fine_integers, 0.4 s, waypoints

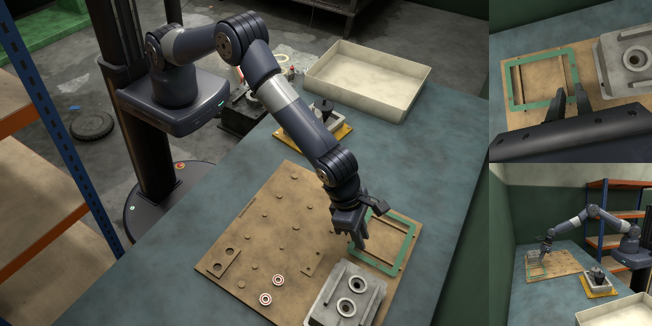R 773 -140 76, 46 5 -89, 10 -100 0, 20. Base. Camera 800 -662 811, -39 56 -73, 82 58 0
77293,-14030,7551,-30237,-1489,-7439,1960,0,0,0

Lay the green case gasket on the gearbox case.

78209,-14919,5912,-30312,-216,-8119,1960,-4,-10,-4
